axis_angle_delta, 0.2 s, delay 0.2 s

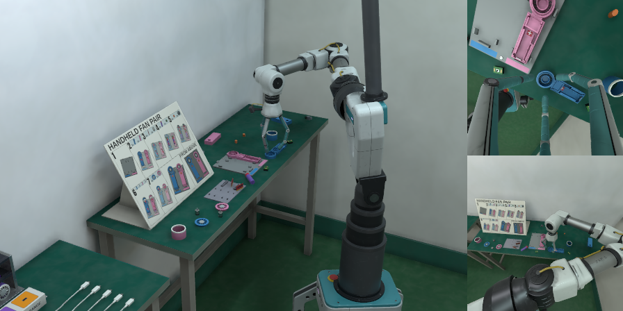R 321 -386 45, -1 0 -100, -53 -85 0, 55, tips 0 -34 199, 29 17 200, -29 17 199. Base. Camera 551 1823 1097, -3 -90 -44, -100 3 0

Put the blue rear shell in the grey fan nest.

position: 0.0 0.0 -0.5; rotation: 0.13 -0.99 -0.04 0.4; gripper: 5.6; thumb: 0.0 0.0 0.0; index: 0.1 0.0 0.0; middle: 0.0 0.0 0.0
base: 0.0 0.0 0.0
